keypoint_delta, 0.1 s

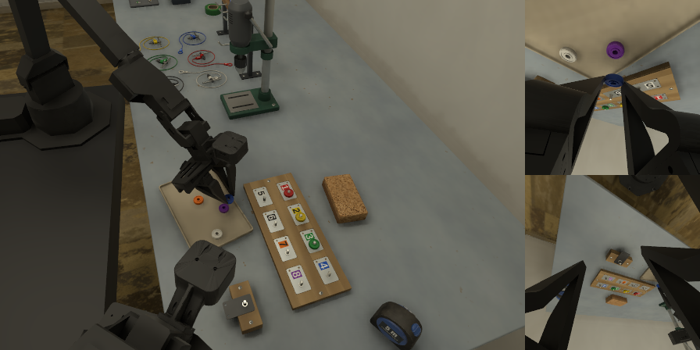R -65 452 97, 12 96 24, -89 0 46, 66. L -46 556 420, 45 86 -24, 52 -3 86, 21. Camera 612, 3 76 65, 100 -4 0

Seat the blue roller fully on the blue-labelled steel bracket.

R500500500500500500500500500 L543499469487505495497504512
